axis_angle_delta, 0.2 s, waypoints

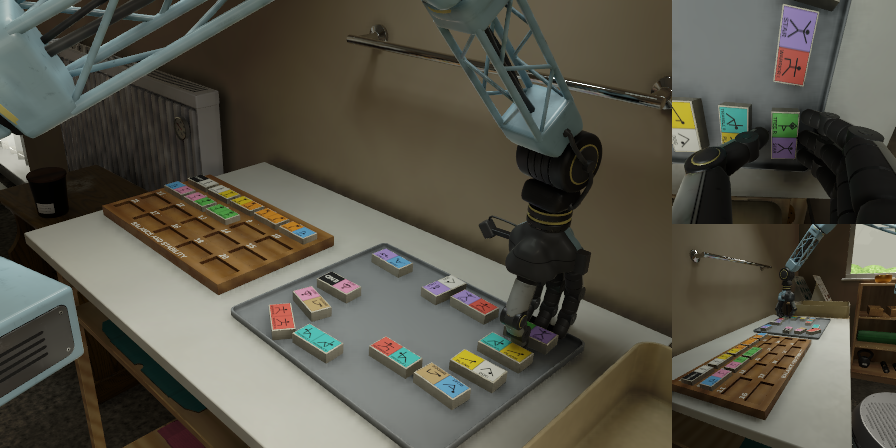R 718 -425 791, 3 -1 -100, 98 -22 3, 39, tips 0 -32 176, 30 30 178, 0 30 178, -30 31 178. Camera -145 -607 1365, 76 47 -44, 53 -85 1

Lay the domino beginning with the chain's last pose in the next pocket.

gripper: 3.3; thumb: 0.0 0.4 0.0; index: 0.0 -0.6 -0.1; middle: 0.0 -0.4 0.0; ring: 0.0 -0.5 0.0
